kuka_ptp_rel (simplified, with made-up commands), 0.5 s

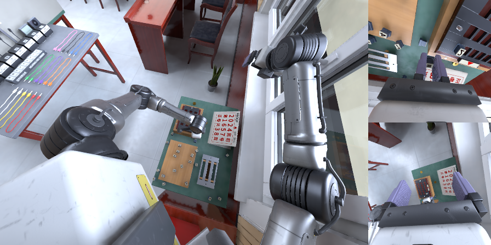R joints 79 -12 -59 57 56 -77 28, 633 206 517, 35 45 -82, 57 -80 -19, 94. L joints 28 42 -65 107 42 -82 19, 377 200 112, 0 0 -100, 63 77 0, 16. Torso joints 511. Base. Head 57 68. Camera 191 48 875, 20 31 -93, 84 -54 0

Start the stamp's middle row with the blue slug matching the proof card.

L: PTP_REL {A1 8.36, A2 9.60, A3 -9.76, A4 2.50, A5 6.86, A6 7.76, A7 -54.60}
L: GRIP(7.4)
